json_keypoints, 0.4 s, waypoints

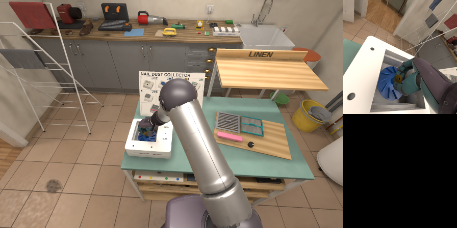R 526 329 56, 0 1 -100, 34 94 1, 20, tips 16 28 125, 24 63 125, 7 63 125, -10 40 58, -21 40 53. Base. Camera 19 158 847, 64 3 -76, 4 -100 0
{"arm": {"points": [525.5, 327.7, 176.4, 518.7, 310.4, 56.2, 532.3, 347.6, 56.6], "thumb": [16.0, 28.4, 124.7], "index": [23.7, 63.1, 124.5], "middle": [6.5, 62.9, 125.3], "ring": [-9.6, 40.3, 58.1], "little": [-21.3, 40.1, 52.7]}, "base": [0.0, 0.0, 0.000]}

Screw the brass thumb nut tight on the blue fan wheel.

{"arm": {"points": [525.8, 327.8, 176.0, 514.5, 321.9, 56.1, 535.6, 333.8, 55.9], "thumb": [16.8, 49.0, 118.5], "index": [22.6, 57.3, 122.9], "middle": [5.5, 56.0, 122.3], "ring": [-9.6, 41.3, 56.1], "little": [-21.2, 41.0, 52.0]}, "base": [0.0, 0.1, 0.000]}
